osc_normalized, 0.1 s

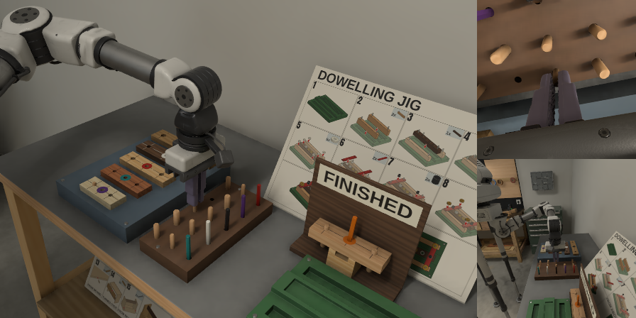R 604 -251 35, 0 1 -100, -99 11 0, 6. Base. Camera 44 -669 571, 73 43 -54, 53 -84 5

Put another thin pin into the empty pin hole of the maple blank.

[0.000, 0.000, 0.059, 0.000, 0.000, 0.000, 1.00, 0.000, 0.000, 0.000]
